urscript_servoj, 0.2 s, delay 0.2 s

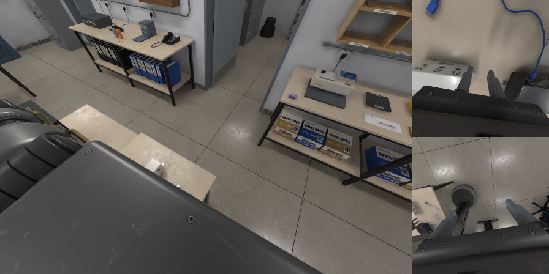R joints 0 144 15 111 -76 54 126, 356 -445 676, 0 0 -100, 0 -100 0, 110. L joints 6 81 -88 135 -13 -53 2, 91 399 123, 0 0 -100, -99 13 0, 33. Torso joints 942. Base. Head 29 54. Camera 114 35 827, 51 28 -81, 48 -88 0
servoj([0.0015, 2.5158, 0.2685, 1.9391, -1.3184, 0.9482, 2.2066]) # right
rq_move(0) # right
servoj([0.0992, 1.4143, -1.5384, 2.3548, -0.2194, -0.9318, 0.0385]) # left
rq_move(179) # left
set_torso([0.942])
set_base([0.000, 0.000, 0.0000])
set_head([0.4994, 0.9494])

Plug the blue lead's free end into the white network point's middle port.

servoj([0.0007, 2.5162, 0.2680, 1.9376, -1.3187, 0.9492, 2.2049]) # right
servoj([0.2414, 1.3199, -1.4796, 2.3518, -0.5956, -0.9563, -0.4008]) # left
set_base([0.000, 0.000, 0.0001])
